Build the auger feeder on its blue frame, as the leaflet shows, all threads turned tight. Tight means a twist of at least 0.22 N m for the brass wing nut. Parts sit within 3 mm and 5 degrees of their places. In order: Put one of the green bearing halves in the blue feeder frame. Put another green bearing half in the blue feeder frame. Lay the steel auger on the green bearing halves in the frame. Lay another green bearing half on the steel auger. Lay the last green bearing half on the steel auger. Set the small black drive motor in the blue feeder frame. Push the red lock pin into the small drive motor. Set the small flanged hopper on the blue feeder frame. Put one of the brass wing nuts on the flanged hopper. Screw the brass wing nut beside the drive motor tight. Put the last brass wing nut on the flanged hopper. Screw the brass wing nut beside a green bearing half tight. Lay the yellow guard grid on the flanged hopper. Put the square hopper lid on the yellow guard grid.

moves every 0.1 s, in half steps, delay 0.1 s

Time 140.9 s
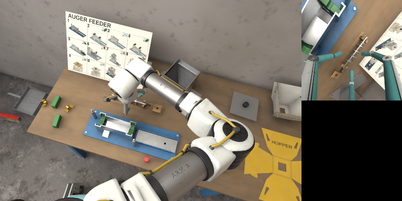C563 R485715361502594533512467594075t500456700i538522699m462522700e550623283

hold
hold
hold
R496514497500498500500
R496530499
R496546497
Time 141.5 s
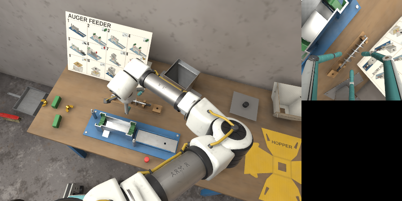C563 R485716362503594534507465594075t500456700i538522699m462522700e550623284

R498550500
R496548497
R498538498
R499524496
hold
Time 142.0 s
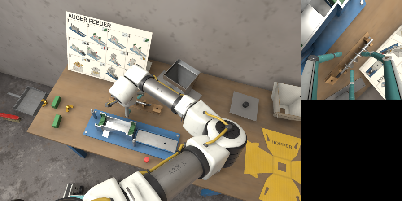C563 R484725363502594534506466594075t500456700i538522699m462522700e548627285

R498502498
hold
hold
Ri484491501m517490500
Ri487493503m514492502
Ri487493502m514492501
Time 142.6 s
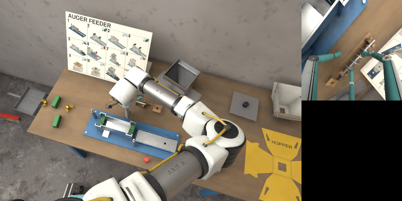C563 R484727362502594534506466594069t500456700i534520700m466520700e548628285

Ri484493501m516494501
Ri481493499m519494499
Ri481495498
hold
hold
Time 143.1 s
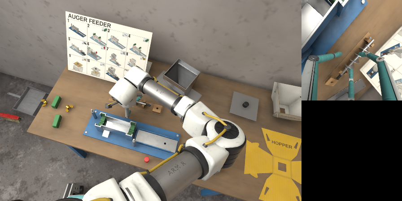C563 R484726363502594535506465594063t500456700i531515704m469515704e548628285

hold
R498478498
R497452493
R493418482
R487394461
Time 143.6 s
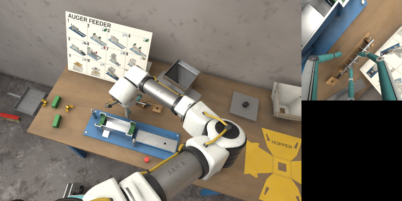C563 R485725363503594534506466594062t500456700i531514704m469514704e548627285

R478390431
R471402403
R464418382
R460432371
R459454367
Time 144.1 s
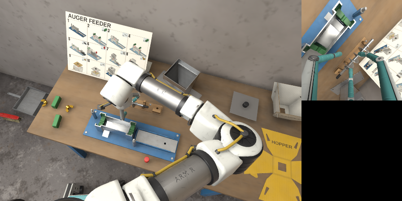C563 R481706350502594535506465594062t500456700i531513704m469514704e553620280

R461476369
R468504395500502498500
R477524425
R485524459
R491516480498500500500
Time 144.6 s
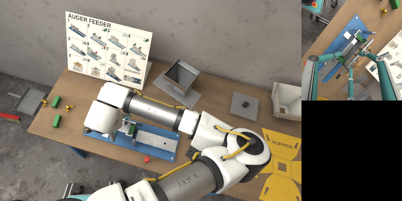C563 R474702327503594535507465593062t500456700i531513704m469513704e555619276

hold
hold
hold
hold
R496506497
R496518497
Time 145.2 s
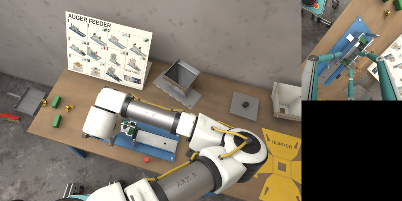C563 R473705325503594534507466594062t500456700i531513704m469513704e555621276

R496532497e498504500
R498544498
R498548498
R498546498
R496538497
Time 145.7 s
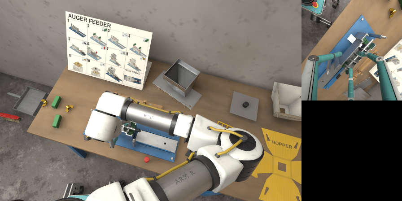C563 R473712325503594534507466594062t500456700i531513704m469513704e554623277

R496530497
R496524497
R498520498
R498512498
hold
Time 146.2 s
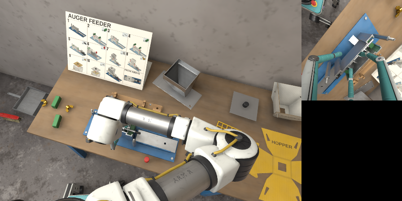C563 R473719325503594534507466594062t500456700i531513704m469513704e553625278

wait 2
R498498498i486498498m514498498
Ri495499499m505499499
Ri501500500m499500500
R498494498500500498500t500498500i501501500m499501500
R498484498t500497500i501501500m499501500
R498468500t500497500i502502500m498502500
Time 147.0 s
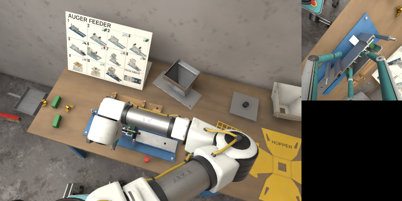C563 R473719325503594534507466594064t500456700i533514705m467514704e553626277

R498448500t500494500i503503499m497503499
R498434498t500490500i506507497m493507497
R496434497t500493500i507507496m493507496
R496442497t500498500i504505497m496505497
R496460497t500503500i501502498m500502498
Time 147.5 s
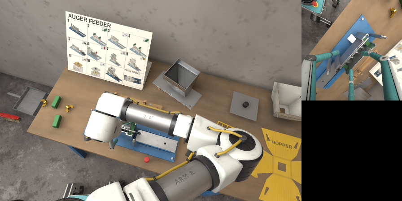C563 R473710325504594534506465594083t500445700i538520702m461520702e554622277

Rt500504500i499500499m502500499
Rt500504500
Rt500504500i499500500
Rt500504500m501500500
Rt500505500
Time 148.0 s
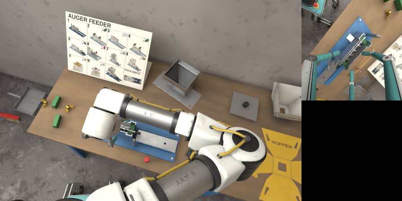C563 R473706325504594534506466594080t500450700i539522700m461522700e554621277

R494498499500498500500t500502500i497499500m503499500
R473498503499486496500t500506500i493496500m507496500
R446500509500472490500t500511500i489494500m510494500
R406500516499450482500t500512500i489494500m510494500
R372500522498432475500t500512500i495497500m504497500
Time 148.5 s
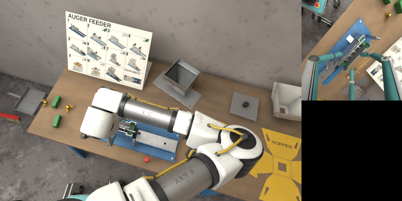C563 R470706325503594534500466594064t500460700i532518700m468519700e552622280

R345502525497416469500t500505500i497498500m504498500e377536642
R333504527496408467500i497498499
R328514528496406465500t500507498i488493497m512493497
R329524526496406465500t500502500i499500500m501499500
R331536527498406467500i503502501
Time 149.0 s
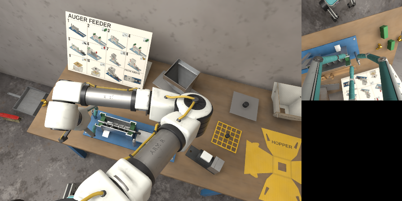C563 R443707331503594534446473580041t500471699i522512699m477513699e528630307

R333542527498408467500
R339544526497410469500
R347542523497416471500
R375534518498430477500
R404526513499446484500e399472529
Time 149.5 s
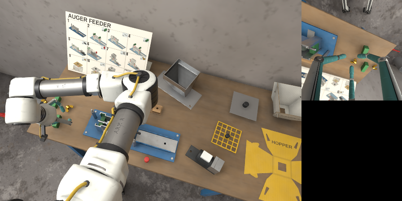C563 R410715337504594534406492533044t500472700i524514700m476514700e494631324

R442514508500468490500
hold
R488500500500494498500
hold
R498498498
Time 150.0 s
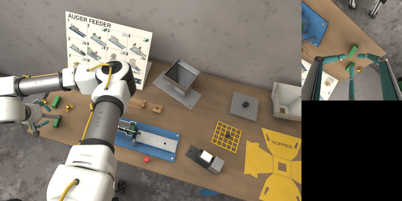C563 R398719339503594534401500510044t500472700i524514700m476514700e480627328

hold
R498502498
R499516496e498496502
R499532496500498500500e491488504
R498544498e489496502
R498550498e492508499
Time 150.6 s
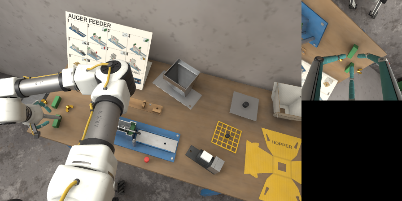C563 R398721339503594534400500509044t500472700i524514700m476514700e479626328

R498548500e492510499
R498540498e494508499
R498526498e494500501
hold
hold
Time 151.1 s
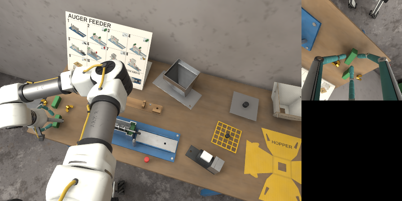C563 R398729339503594534400500509044t500472700i524514700m476514700e477627328

hold
hold
Rt500503501i497498501m503498501
Rt500502501
Rt500502501i496498500m504498500
Rt500502501i495497500m505498500
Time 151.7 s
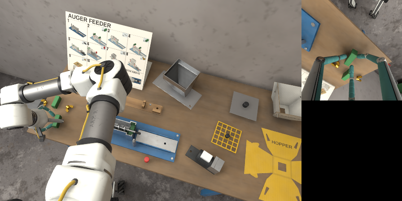C563 R398730339503594534400500509038t500474701i522513700m478512700e477627329

Rt500503501i495497500m505497500
Rt500504500i495497499m505497499
Rt500505500i495497499m504497499
Rt500505499
Rt500505500m503498500
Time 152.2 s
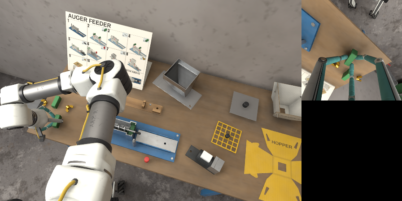C563 R398730339503594534400500509025t500478702i515509700m485509700e477627329

Rt500506499i497497499m504497499
Ri496496499
R498498498i497495499m504496499
Ri497494499m504495499
hold
R498494498
